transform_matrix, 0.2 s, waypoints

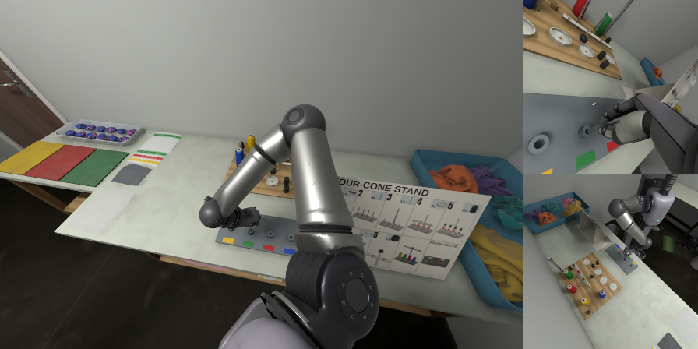R 328 -223 84, 0 0 -100, -28 -96 0, 0, tips 12 32 104, 20 43 105, 5 45 105, -9 35 50. Base. Head -45 49. Camera 106 -57 654, 46 -47 -75, -71 -70 0
matrix: 0.961 -0.276 -0.001 0.328 -0.276 -0.961 0.000 -0.223 -0.001 0.000 -1.000 0.084; gripper: 0.000; thumb: 0.012 0.032 0.104; index: 0.020 0.043 0.105; middle: 0.005 0.045 0.105; ring: -0.009 0.035 0.050
base: 0.000 0.000 0.000
head: -0.791 0.849

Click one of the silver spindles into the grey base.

matrix: 0.961 -0.277 -0.002 0.326 -0.277 -0.961 0.000 -0.224 -0.002 0.000 -1.000 0.074; thumb: 0.013 0.038 0.103; index: 0.019 0.041 0.105; middle: 0.005 0.043 0.104; ring: -0.009 0.035 0.051
head: -0.779 0.846
